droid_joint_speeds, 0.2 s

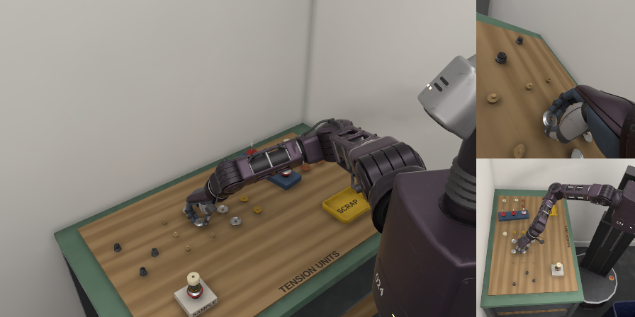R joints -20 68 3 100 33 -55 61, 393 -494 25, 0 0 -100, 77 -63 0, 21, tips 12 22 104, 20 57 105, 5 56 105, -8 34 53, -17 33 48. Torso joints 730. Base. Camera 377 370 837, -8 -81 -58, -99 12 -2

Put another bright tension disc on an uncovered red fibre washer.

[-0.05, 0.04, 0.06, 0.03, 0.04, -0.02, 0.01, 0.92, 0.000, -0.024, 0.008, 0.001, 0.009, 0.006, 0.000, 0.008, 0.003, 0.000, 0.000, -0.006, 0.000, 0.001, -0.007, 0.000, 0.000, 0.000, 0.00]
